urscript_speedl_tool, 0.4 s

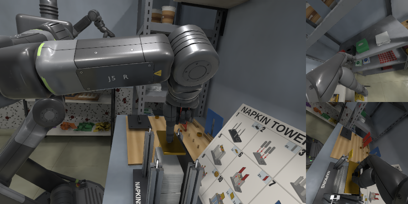R 61 196 368, 1 100 1, 16 -1 99, 4, tips 15 33 124, 16 59 126, 6 45 63, -10 43 56, -22 41 51. L -325 -1 1277, 0 100 0, -89 0 -46, 96, tips 15 12 123, 21 -106 124, 4 -106 125, -13 -107 122, -28 -104 102. Base. Camera 399, 3 30 95, 100 -9 0

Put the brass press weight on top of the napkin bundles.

speedl(in_tool([-0.004, 0.001, 0.091, -0.01, -0.01, 0.00]), a=5) # right
rq_move(255) # right
set_thumb([0.000, 0.000, 0.000]) # right
set_index([0.000, 0.000, 0.000]) # right
set_middle([0.000, 0.000, 0.000]) # right
set_ring([0.000, 0.000, 0.000]) # right
set_little([0.000, 0.000, 0.000]) # right
speedl(in_tool([0.000, 0.000, 0.000, 0.00, 0.00, 0.00]), a=5) # left
rq_move(0) # left
set_thumb([0.000, 0.000, 0.000]) # left
set_index([0.000, 0.000, 0.000]) # left
set_middle([0.000, 0.000, 0.000]) # left
set_ring([0.000, 0.000, 0.000]) # left
set_little([0.000, 0.000, 0.000]) # left
set_base([0.000, 0.000, 0.000])
